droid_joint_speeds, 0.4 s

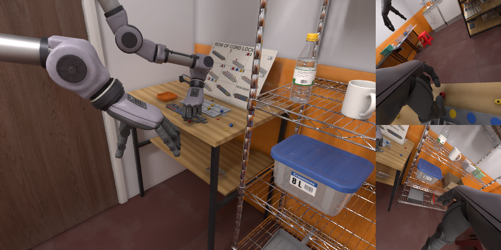R joints -58 0 137 0 -42 0, 167 -271 986, 0 0 -100, 100 0 0, 96, tips 15 -12 123, 26 105 124, 5 106 125, -16 106 122, -40 102 103. L joints 16 -1 58 30 -95 -123, 383 185 818, 0 0 -100, 51 86 0, 9, tips 15 -29 108, 22 -64 109, 5 -44 74, -11 -40 66, -27 -37 59. Torso joints 655. Base. Camera 144 -726 1273, 22 86 -45, 97 -25 -1

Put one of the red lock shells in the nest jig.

[0.00, 0.00, 0.00, 0.00, 0.00, 0.00, 0.00, 0.000, 0.000, 0.000, 0.000, 0.000, 0.000, 0.000, 0.000, 0.000, 0.000, 0.000, 0.000, 0.000, 0.000, 0.000, 0.04, 0.00, -0.15, 0.00, 0.09, -0.05, 0.90, 0.000, 0.000, 0.000, 0.000, 0.000, 0.000, 0.000, 0.000, 0.000, 0.000, 0.000, 0.000, 0.000, 0.000, 0.000, 0.000, 0.000, 0.000, 0.000]
